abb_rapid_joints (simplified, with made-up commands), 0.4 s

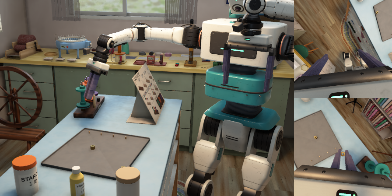R joints 102 95 -104 104 -103 69 30, 435 -557 921, 36 -12 -92, -33 -95 0, 17. L joints 122 39 -96 103 -63 98 -116, 410 161 1101, 0 0 -100, 0 -100 0, 128. Torso joints 351. Base. Camera 1489 536 1419, -77 -55 -32, -59 81 1
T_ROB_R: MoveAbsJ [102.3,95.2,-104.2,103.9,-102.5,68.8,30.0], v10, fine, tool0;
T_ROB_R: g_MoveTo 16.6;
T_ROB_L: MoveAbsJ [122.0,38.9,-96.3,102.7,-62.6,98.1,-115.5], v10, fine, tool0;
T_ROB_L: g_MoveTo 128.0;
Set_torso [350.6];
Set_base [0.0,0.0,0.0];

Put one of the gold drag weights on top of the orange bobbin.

T_ROB_R: MoveAbsJ [108.4,107.2,-100.5,102.2,-100.3,77.1,16.5], v300, fine, tool0;
T_ROB_R: g_MoveTo 0.0;
T_ROB_L: MoveAbsJ [122.1,38.8,-96.2,102.5,-62.5,98.3,-115.6], v10, fine, tool0;
Set_torso [349.0];
Set_base [0.1,0.1,0.0];
